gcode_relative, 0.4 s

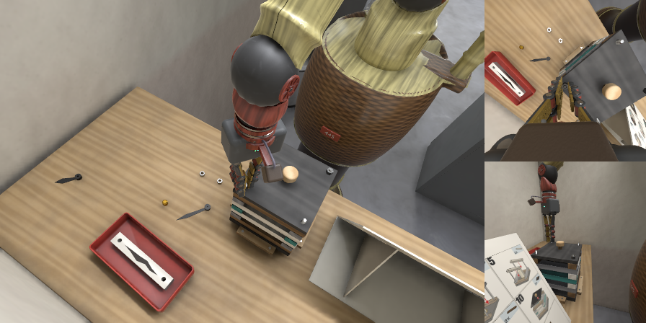R 562 -65 196, -1 0 -100, -84 54 1, 12. Base. Camera 813 65 695, -48 -27 -83, -60 80 8

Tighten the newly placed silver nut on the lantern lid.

G91 G1 X-0.6 Y0.0 Z-0.2 A-0.2 B-0.5 C-38.0 S26.9
